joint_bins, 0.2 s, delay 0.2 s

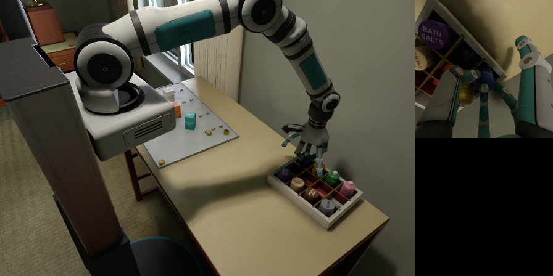R joints 22 70 72 0 38 -14, 640 -234 79, 0 0 -100, 99 -15 0, 32, tips 0 -24 146, 90 -29 145, 15 20 146, -14 19 146, -95 -31 143. Torso joints 899. Base. Camera -123 -594 799, 48 60 -64, 78 -62 0

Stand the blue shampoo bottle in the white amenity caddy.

128 130 127 128 128 128 27 128 128 128 128 128 128 128 128 128 128 128 128 128 128 128 128 128 128 128
